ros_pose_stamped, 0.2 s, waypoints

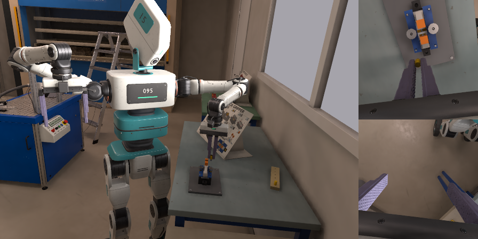R 284 -370 326, 0 0 -100, 0 100 0, 128. L 363 260 107, 1 1 -100, -61 -79 -1, 12. Base. Camera 1279 -381 678, -84 42 -33, 42 90 6
right_pose: {position: {x: 0.2836, y: -0.3704, z: 0.3258}, orientation: {x: 0.000, y: 1.000, z: 0.000, w: 0.000}}
right_gripper: {position: 0.1280}
left_pose: {position: {x: 0.3631, y: 0.2599, z: 0.1068}, orientation: {x: -0.947, y: 0.322, z: -0.002, w: 0.006}}
left_gripper: {position: 0.0115}
base: {forward: 0.0000, left: 0.0000, turn_left: 0.000}

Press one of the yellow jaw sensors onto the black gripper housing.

right_pose: {position: {x: 0.2838, y: -0.3702, z: 0.3258}, orientation: {x: 0.000, y: 1.000, z: 0.000, w: 0.000}}
left_pose: {position: {x: 0.3500, y: 0.2422, z: 0.0633}, orientation: {x: -0.959, y: 0.285, z: 0.002, w: -0.002}}
left_gripper: {position: 0.0005}
